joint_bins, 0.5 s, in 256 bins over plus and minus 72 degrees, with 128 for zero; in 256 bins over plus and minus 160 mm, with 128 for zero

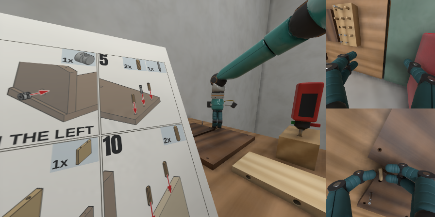R joints 115 98 -119 78 114 -64 -129, 465 -582 24, -1 -1 -100, -55 83 0, 17, tips 0 -18 130, 12 17 131, -12 16 131. L joints 134 78 -124 75 -41 68 97, 579 339 129, 1 -33 -94, 0 94 -33, 101, tips 0 59 145, 12 -58 147, -12 -58 147. Torso joints 392. Base. Camera 173 -52 197, 82 -56 -14, -57 -83 0

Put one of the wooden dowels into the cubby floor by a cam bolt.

126 127 128 127 129 130 127 35 128 128 128 128 128 128 128 128 128 128 128 128 128 128 128 128 203 128 128 128 128 128 128 128 128 128 128 128 128 128
